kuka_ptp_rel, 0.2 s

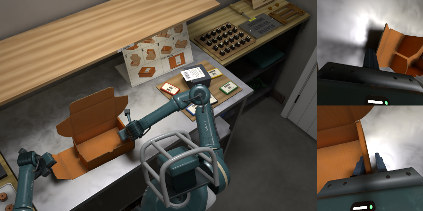R joints 133 22 -124 116 -94 67 -85, 475 -101 29, 53 -15 -83, -12 -99 10, 30. L joints 122 59 -118 94 -61 72 -152, 501 278 35, 16 -35 -92, -4 -94 35, 0. Torso joints 242. Base. Camera -332 475 1377, 48 -45 -75, -63 -77 7

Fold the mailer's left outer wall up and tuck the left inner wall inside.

R: PTP_REL {A1 0.03, A2 -0.19, A3 0.08, A4 -0.06, A5 0.10, A6 0.10, A7 0.04}
L: PTP_REL {A1 3.03, A2 -2.57, A3 2.09, A4 3.00, A5 -1.23, A6 0.03, A7 6.63}
L: GRIP(0.4)
